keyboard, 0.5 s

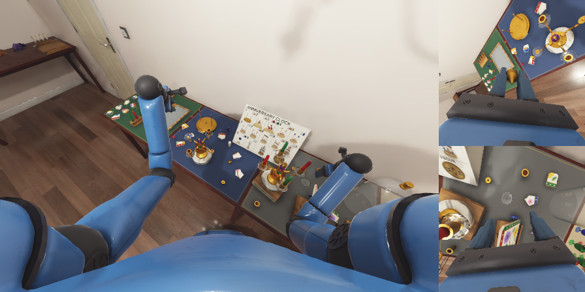R 534 678 302, 17 96 22, 98 -15 -14, 74. L -222 446 549, -1 80 60, 7 60 -80, 25. Base. Head -1 54. Camera 1681, 0 81 58, 100 0 0

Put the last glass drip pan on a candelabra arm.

R> d15 f119 w45 k11 q14 j8 L> r14 w15 q4 l3 x4
